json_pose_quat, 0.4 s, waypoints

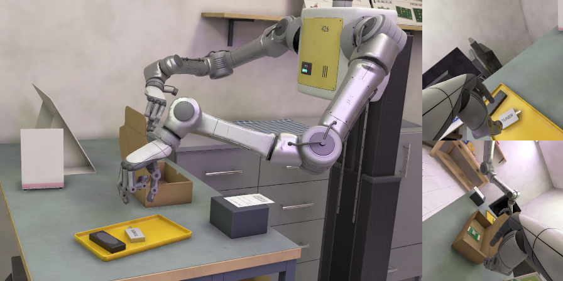R 583 -272 173, 32 19 -93, 4 97 22, 15, tips 15 29 134, 17 72 136, 7 47 80, -11 44 72. L 754 233 108, 0 -1 -100, -100 -7 0, 26, tips 14 -21 134, 17 -79 135, 6 -47 80, -11 -44 71. Base. Camera 1051 1382 522, -38 -90 -22, -93 37 6
{"right": {"position": [0.583, -0.272, 0.173], "rotation": [0.161, 0.039, 0.981, 0.105], "gripper": 0.015, "thumb": [0.015, 0.029, 0.134], "index": [0.017, 0.072, 0.136], "middle": [0.007, 0.047, 0.080], "ring": [-0.011, 0.044, 0.072]}, "left": {"position": [0.754, 0.233, 0.108], "rotation": [0.002, 0.730, -0.684, 0.002], "gripper": 0.026, "thumb": [0.014, -0.021, 0.134], "index": [0.017, -0.079, 0.135], "middle": [0.006, -0.047, 0.080], "ring": [-0.011, -0.044, 0.071]}, "base": [0.000, 0.000, 0.000]}

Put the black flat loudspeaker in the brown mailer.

{"right": {"position": [0.583, -0.273, 0.172], "thumb": [0.016, 0.028, 0.134]}, "left": {"position": [0.819, 0.272, 0.105], "rotation": [-0.001, 0.827, -0.562, 0.000], "gripper": 0.029, "thumb": [0.013, -0.020, 0.134], "index": [0.016, -0.082, 0.135], "middle": [0.006, -0.047, 0.081], "ring": [-0.011, -0.044, 0.072]}}
